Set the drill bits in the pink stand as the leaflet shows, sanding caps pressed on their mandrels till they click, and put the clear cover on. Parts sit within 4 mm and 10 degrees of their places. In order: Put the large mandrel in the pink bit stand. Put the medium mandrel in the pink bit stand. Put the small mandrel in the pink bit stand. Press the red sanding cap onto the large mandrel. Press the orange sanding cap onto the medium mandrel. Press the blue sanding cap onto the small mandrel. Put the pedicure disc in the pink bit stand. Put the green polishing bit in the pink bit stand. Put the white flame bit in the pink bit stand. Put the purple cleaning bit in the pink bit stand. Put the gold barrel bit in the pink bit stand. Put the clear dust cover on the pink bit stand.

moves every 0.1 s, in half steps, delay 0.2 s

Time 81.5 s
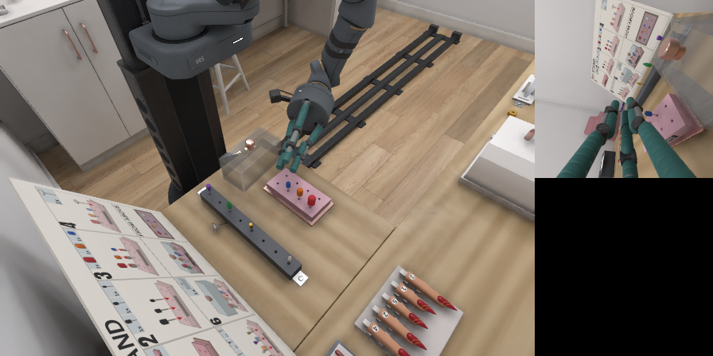C551 R504614359464512407424553536018e542550423

R461500476524510477500
R464502478527510479500
R464502478527510479500
R464500478527510479500
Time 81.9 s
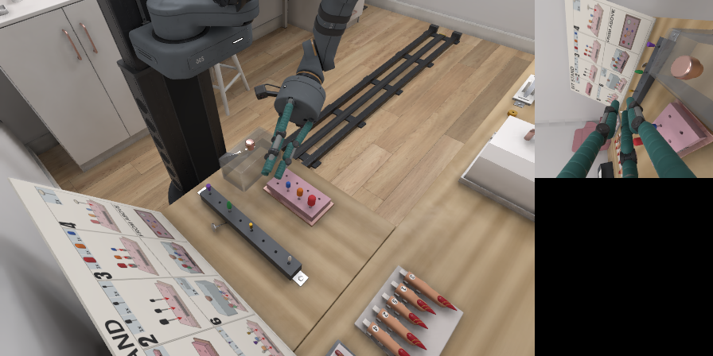C551 R496614354462536415436556552018e530531414

R464500478527510479500e412430485
R462500478525512479500e413438491
R464498480525512479500e418448496
R464500478527512481500e423456500
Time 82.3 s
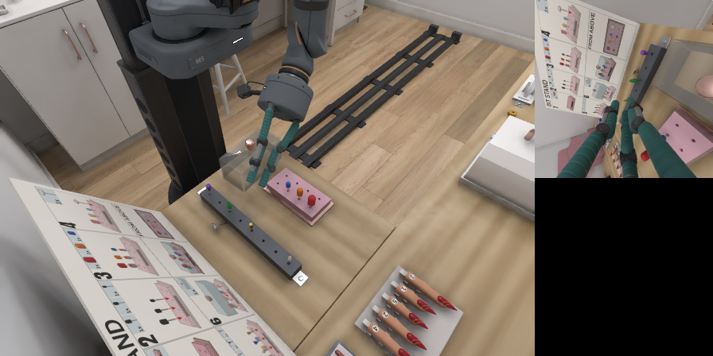C551 R488614349463558427449553568018e513514409

R464500478527512481500
R464500480527514481500
R464500480527514481500
R466498478527514481500
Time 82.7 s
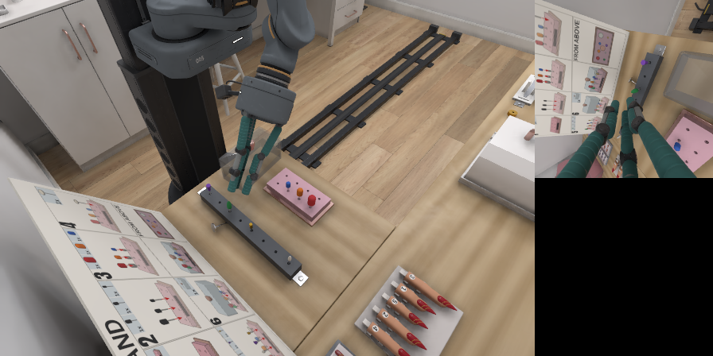C551 R480614345466576444464544582018e496505407

R466498478527514483500
R466500478527514483500
R466506480527514483500
R469514483526514485500
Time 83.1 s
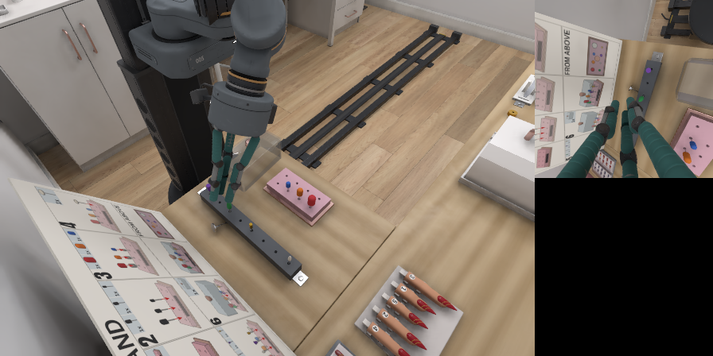C551 R472613340471589464479530593018e483500400

R476538488522510488500
R485560495517506491500
R491560497507504495500
R494548499502502498500
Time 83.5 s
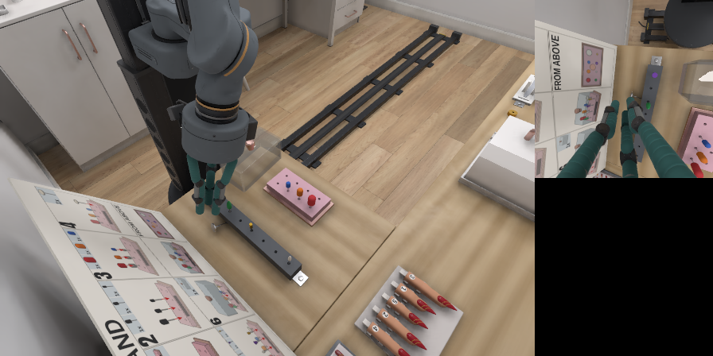C551 R466619336478596483490515598018e473502388

R496530501
R498518500
R500508500
hold
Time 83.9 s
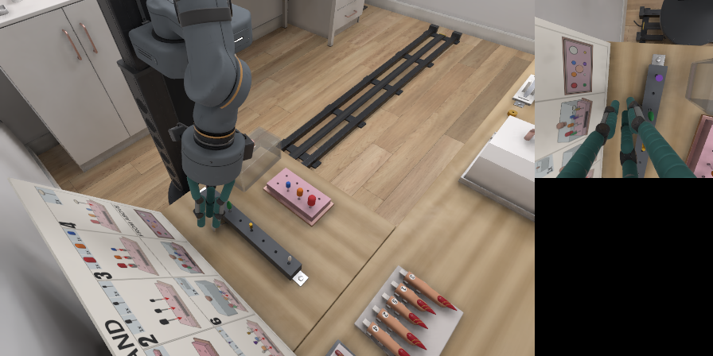C551 R465628335479597485491513599018e473508379

R500500500
hold
R500502500500500500513
R500506500
R498512498502500502500
R497520496
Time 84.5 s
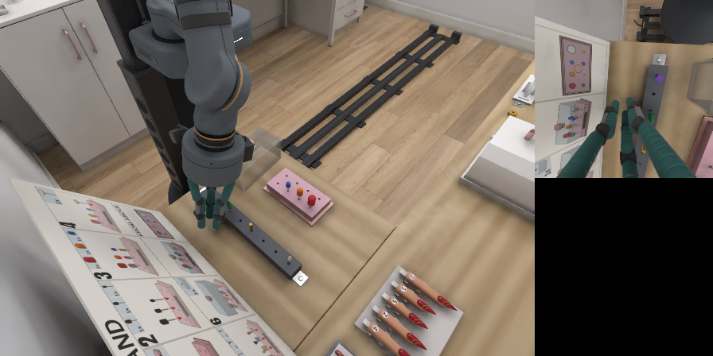C551 R465629335479597485491513599018e473509379

R495526495
R495522497
R498514498
hold
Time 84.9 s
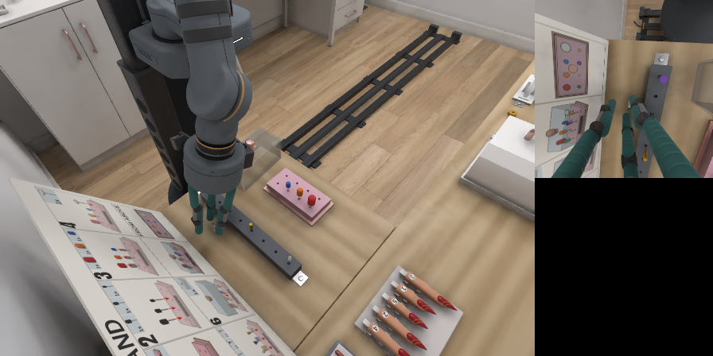C551 R464633335479597486491512599031e473512376

hold
R498500500
hold
hold
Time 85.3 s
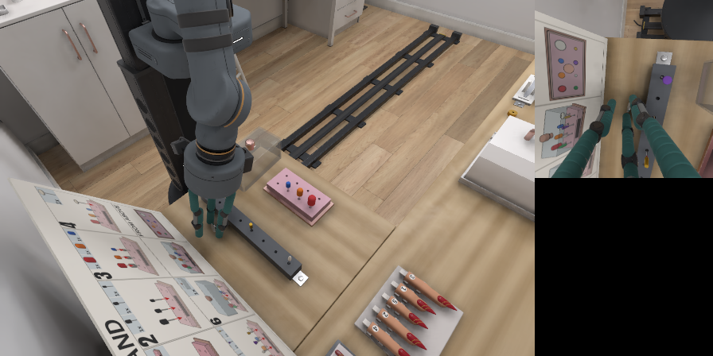C551 R464635334479597486491512599031e474513375

hold
R500500500500500500484
hold
hold
hold
